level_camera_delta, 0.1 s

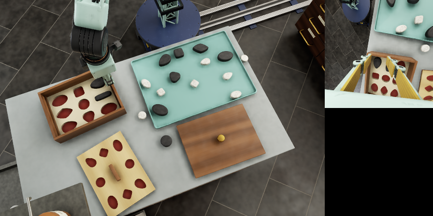R -244 963 486, -10 98 18, 41 21 -89, 62. Camera 1083, -2 94 33, 100 2 0

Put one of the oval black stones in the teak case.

R553502514499503499504
